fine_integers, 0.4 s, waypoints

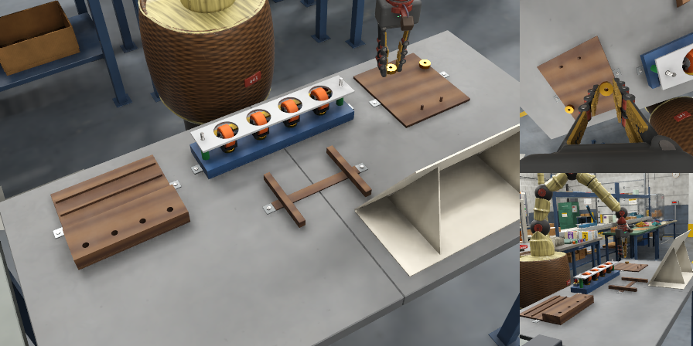R 561 147 113, 1 1 -100, -58 -81 -1, 27. Camera 1237 -832 992, -53 43 -73, 67 74 -5
56112,14687,11257,-29839,9584,-107,2748

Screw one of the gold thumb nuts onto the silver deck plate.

52243,6329,14516,-29668,10318,-34,2452
